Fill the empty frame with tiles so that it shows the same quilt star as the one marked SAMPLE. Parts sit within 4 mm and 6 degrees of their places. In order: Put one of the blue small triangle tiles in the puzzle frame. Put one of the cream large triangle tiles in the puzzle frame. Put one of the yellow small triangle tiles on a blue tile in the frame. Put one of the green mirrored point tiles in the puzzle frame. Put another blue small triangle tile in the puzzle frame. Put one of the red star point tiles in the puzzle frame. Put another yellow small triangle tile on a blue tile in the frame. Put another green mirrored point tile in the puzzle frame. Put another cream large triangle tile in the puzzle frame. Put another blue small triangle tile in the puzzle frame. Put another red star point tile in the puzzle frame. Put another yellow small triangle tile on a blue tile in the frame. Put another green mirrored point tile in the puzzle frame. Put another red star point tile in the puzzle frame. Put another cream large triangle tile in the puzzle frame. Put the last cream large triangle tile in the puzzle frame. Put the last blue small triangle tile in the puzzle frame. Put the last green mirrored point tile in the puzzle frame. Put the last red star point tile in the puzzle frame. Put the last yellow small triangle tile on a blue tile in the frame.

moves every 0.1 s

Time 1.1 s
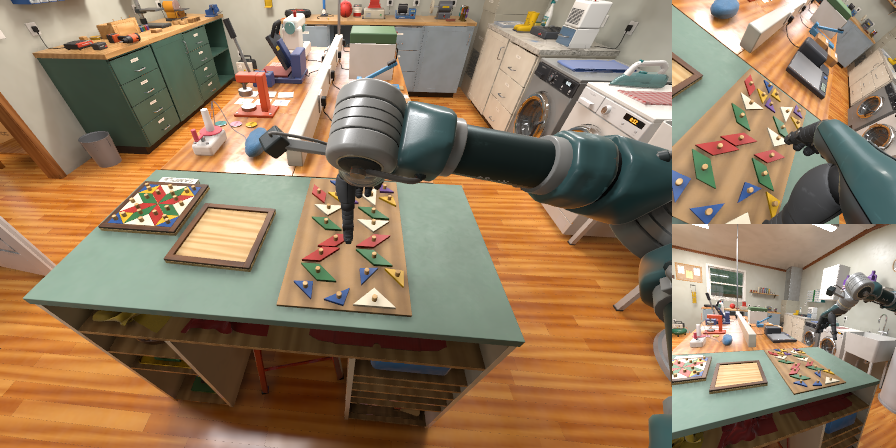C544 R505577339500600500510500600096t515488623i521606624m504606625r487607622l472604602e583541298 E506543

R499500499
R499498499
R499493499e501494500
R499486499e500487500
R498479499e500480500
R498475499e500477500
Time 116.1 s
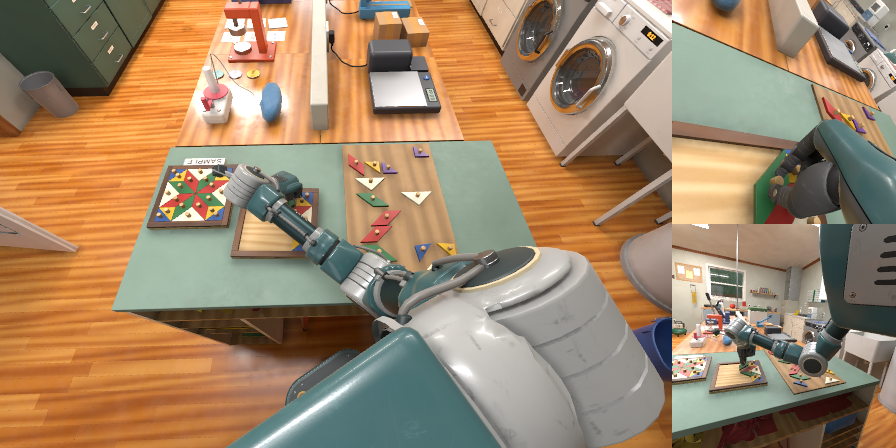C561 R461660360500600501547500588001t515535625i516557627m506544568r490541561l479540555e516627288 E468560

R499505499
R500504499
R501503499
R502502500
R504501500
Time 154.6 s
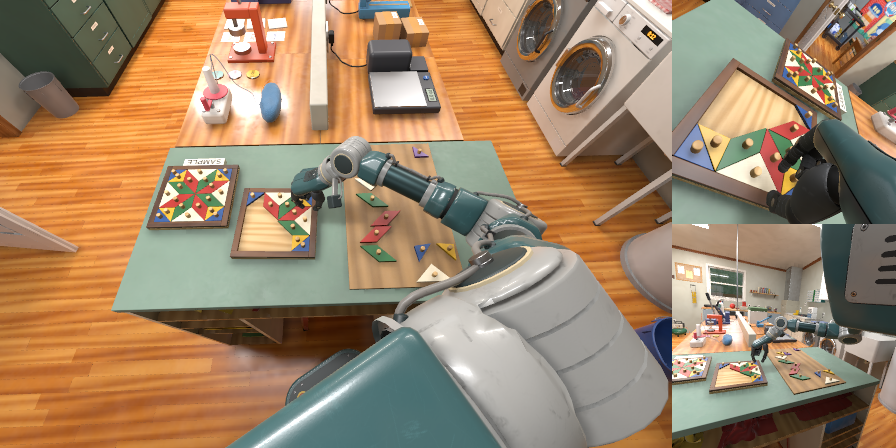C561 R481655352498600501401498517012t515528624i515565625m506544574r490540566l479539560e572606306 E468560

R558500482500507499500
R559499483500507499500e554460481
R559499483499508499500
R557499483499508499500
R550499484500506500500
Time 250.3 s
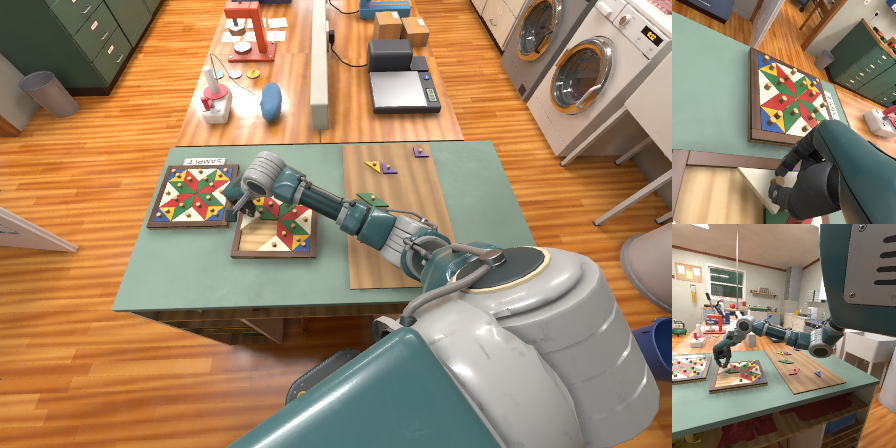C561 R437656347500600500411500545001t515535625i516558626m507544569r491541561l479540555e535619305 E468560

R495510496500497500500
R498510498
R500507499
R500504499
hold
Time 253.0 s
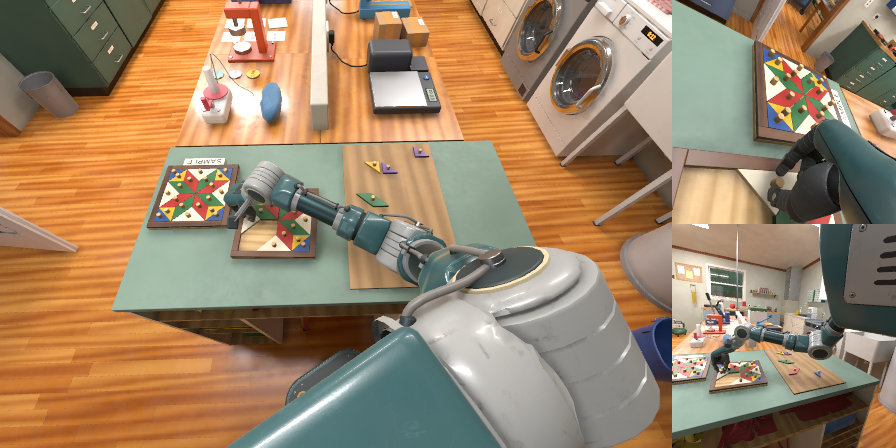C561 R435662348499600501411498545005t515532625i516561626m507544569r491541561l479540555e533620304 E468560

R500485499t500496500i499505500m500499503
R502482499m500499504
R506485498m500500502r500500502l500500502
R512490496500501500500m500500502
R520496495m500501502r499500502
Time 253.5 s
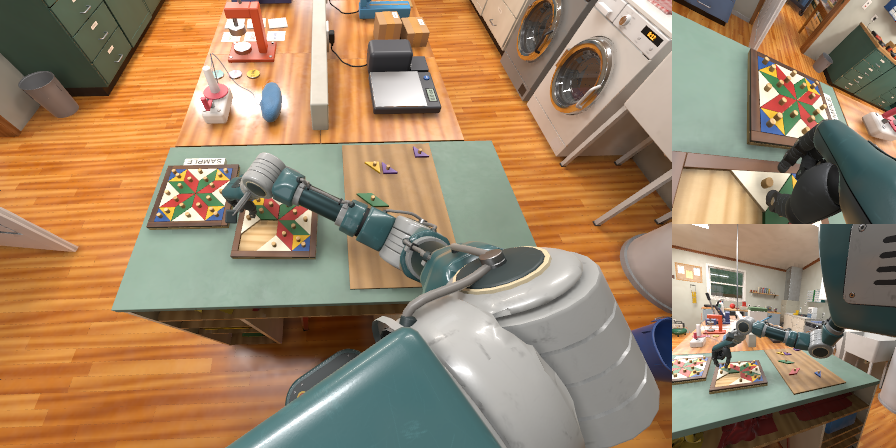C561 R437655348499600502411498545011t515528625i515566626m507543572r491540564l479540558e536620305 E468560

R530499493500502500500l500499501e530499497
R539499491500502500500r500500501
R548500489500503500500
R553500488500504499500
R556500488500504499500
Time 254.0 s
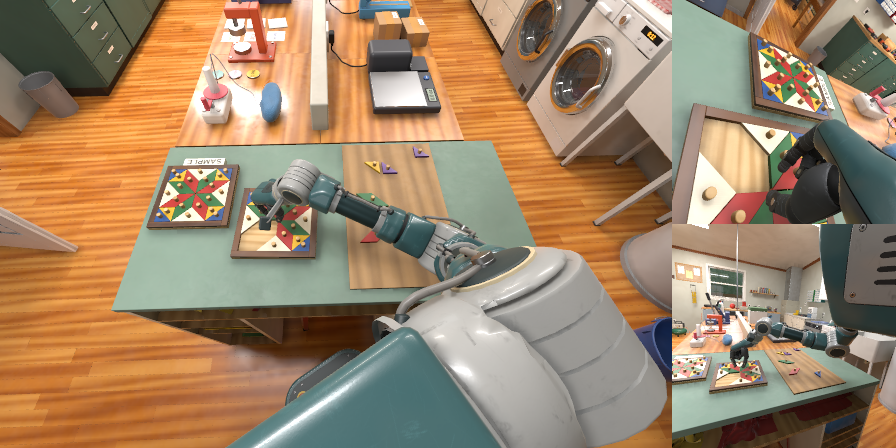C561 R458655344499600502413498549012t515528625i515566626m507544574r490540566l478539559e556619301 E468560

R556499488499503500500
R557500488499503500500
R556500487499504499500
R556500487500504499500
R556499487500503499500
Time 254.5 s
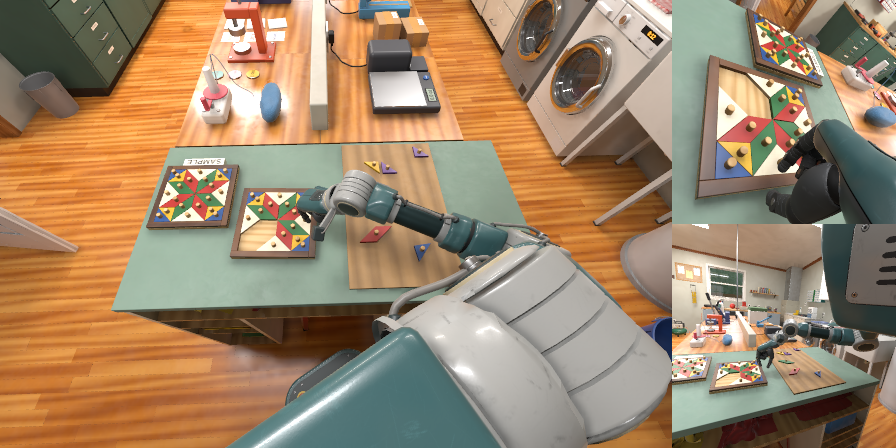C561 R486656339499600501417498555012t515528625i515566626m507544574r490540566l478539559e583608292 E468560

R557499488500503500500
R556500488499504500500
R553500488
R550500488500503499500e534450484
R549499489500503499500e527461475
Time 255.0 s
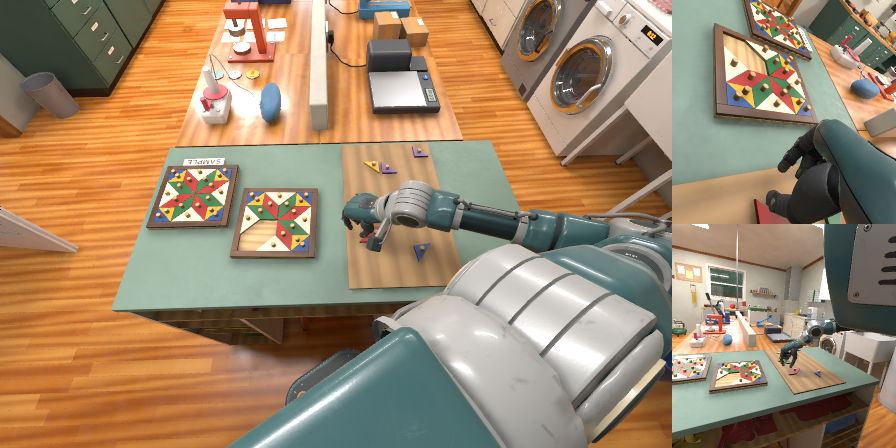C560 R513655334499600501420498559012t515528625i515566626m507544574r490540566l478539559e605585285 E468560

R551500488500503499500e522476459
R554500487499503499500e518486447
R557501487499504499500e513492440
R554500489500504499500e507494444
R548500490500503499500e503496452
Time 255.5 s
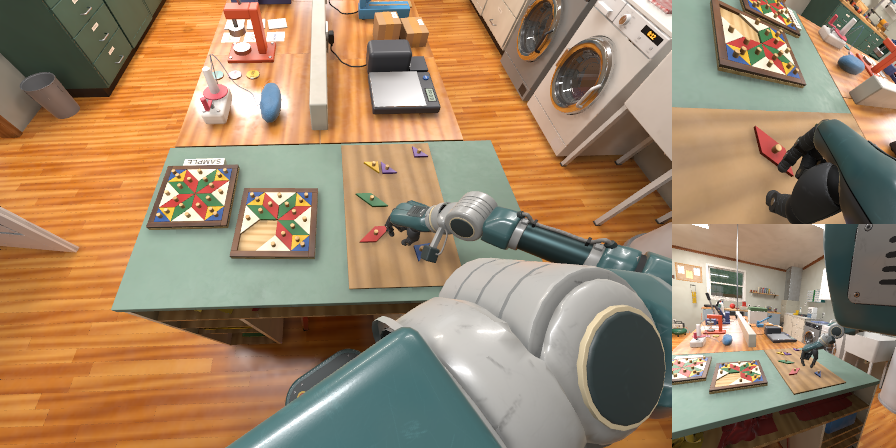C560 R540655329499600500423499564012t515528625i515566626m507544574r490540566l478539559e613577260 E468560

R539502492500503499500e499500462
R530504493e496505471
R520505495e495507479
R512505497e495509487
R505503499e497506494
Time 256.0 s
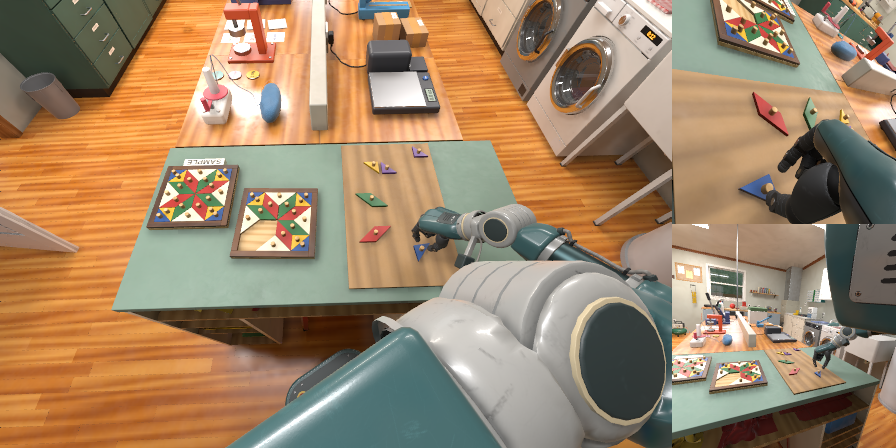C560 R554657327499600501425499566012t515528625i515566626m507544574r490540566l478539559e611579245 E468560

hold
R499500500
R499500500499501500500
hold
R498500500
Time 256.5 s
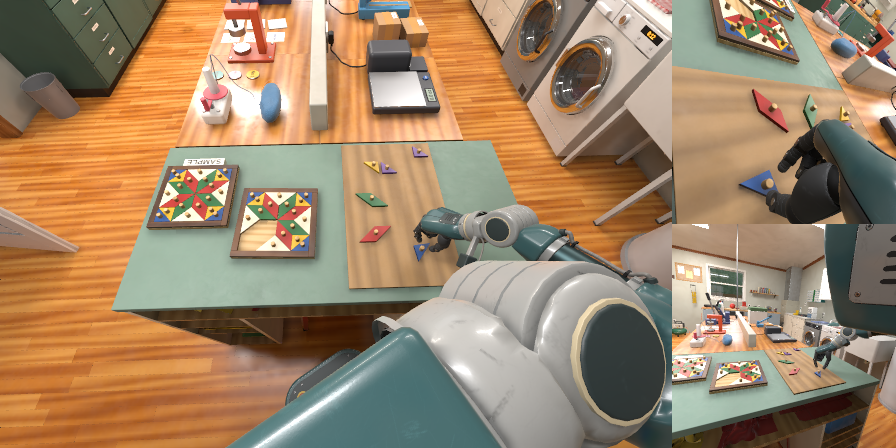C560 R555657326499600500426500567012t515528625i515566626m507544574r490540566l478539559e611580245 E468560

hold
R498501499
R499506500e497507499
R499511500e494513498
R498514501e493516497
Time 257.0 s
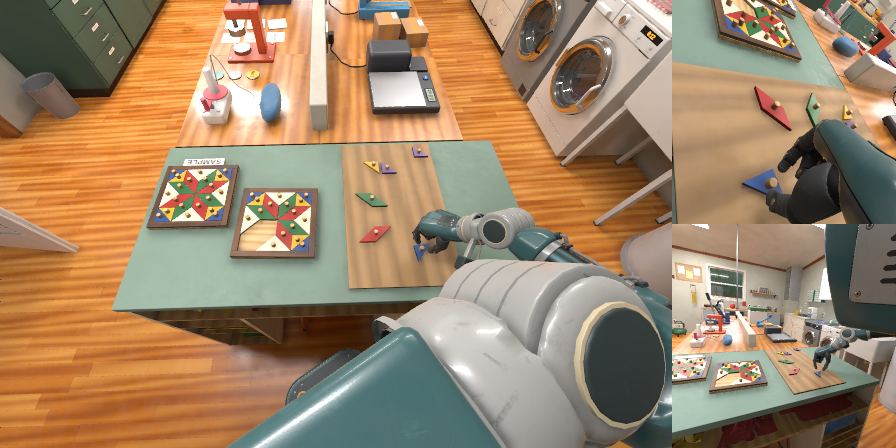C560 R555661327499600500426500567012t515528625i515566626m507544574r490540566l478539559e610583244 E468560

R498514500t500505500i500495500e493516497
R499511500t500507500i500494500e493514496
R499507500i501493500e494511496
Rt500506500i501493500e496506498
Rt500506500i501493500
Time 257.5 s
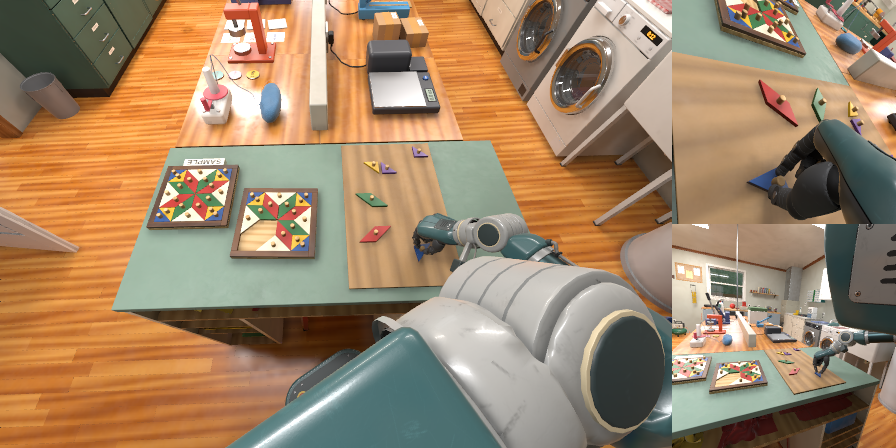C560 R555665327499600500426500567002t515534625i516559626m507544574r490540566l478539559e607589242 E468560

Rt500502499i500497499
Rt501505498i501494498m500500498r500500499l501500499
Ri501494497m500500497r500500497l501501498
Rt500509498i501492498m500500497l501500497
Rt500508498m500500497r500500497
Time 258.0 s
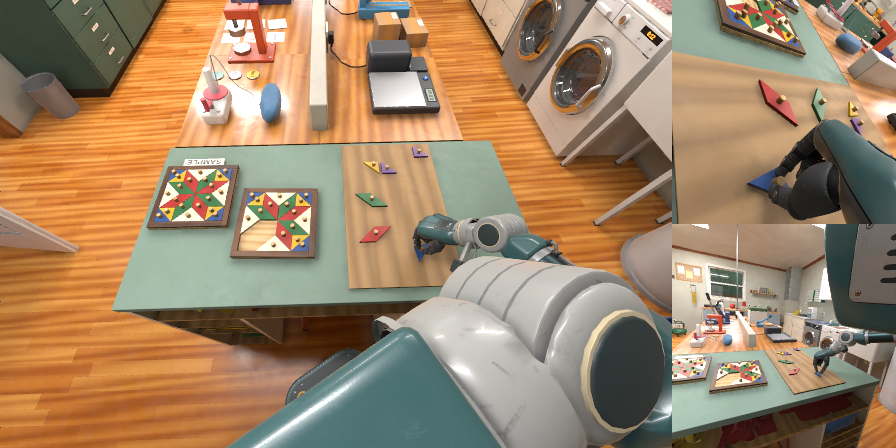C560 R555665327499600500426500567001t515535625i516557626m507544571r490540563l479539557e606589242 E468560

R498500501m500500497l500500498
hold
R498500501r499501499l500501499
hold
hold
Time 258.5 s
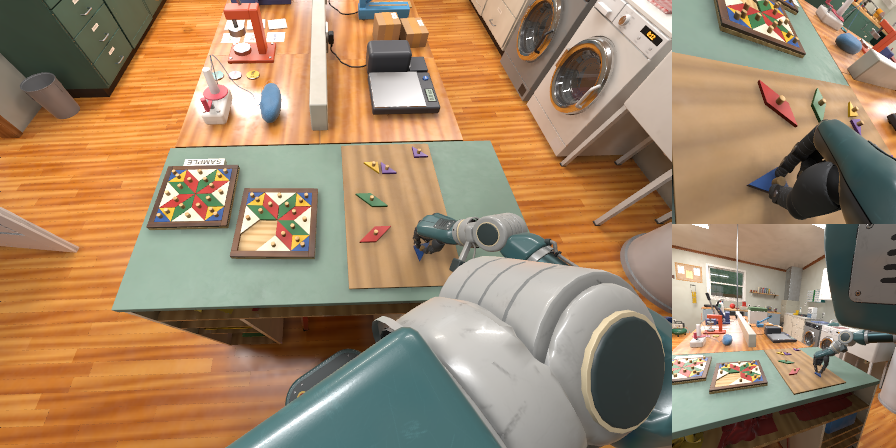C560 R555665327499600500426500567001t514535625i516557626m507544569r490541561l479540555e606589243 E468560

R498499500
R498494500e497505495
R498487500e493510490
R497481499500499500500e491512489
R494480499500498499500e491512492
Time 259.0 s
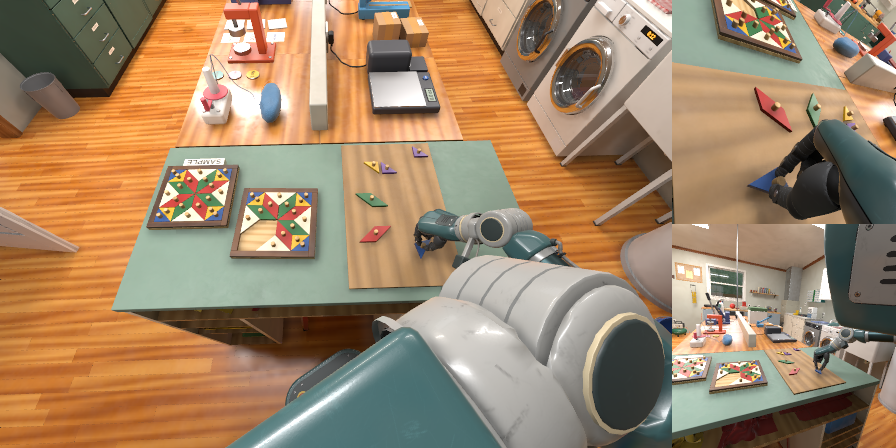C560 R554659327499600500425499566000t514535625i516557626m507544569r490541561l479540555e604592239 E468560

R487483500500496499500e491514498
R479488501500493500500t502508498e490517504
R469494502500490500500e494515514
R460498502500487500500
R451500502500484500500
